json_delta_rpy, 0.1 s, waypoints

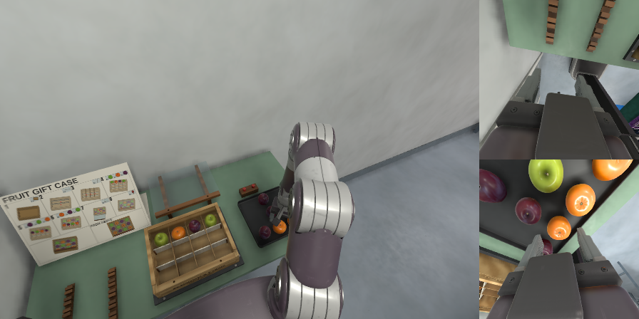R 340 -361 76, 0 0 -100, -71 -71 0, 69. L 243 407 169, 0 0 -100, 0 -100 0, 70. Base. Camera 15 -32 887, 63 -28 -72, -40 -92 0

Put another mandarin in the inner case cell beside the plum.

{"right": {"position": {"x": -0.1, "y": 0.4, "z": -24.1}, "rotation": {"roll": 0.0, "pitch": -0.1, "yaw": 0.0}}, "left": {"position": {"x": 0.2, "y": -0.3, "z": 0.1}, "rotation": {"roll": 0.1, "pitch": -0.2, "yaw": -0.2}}}
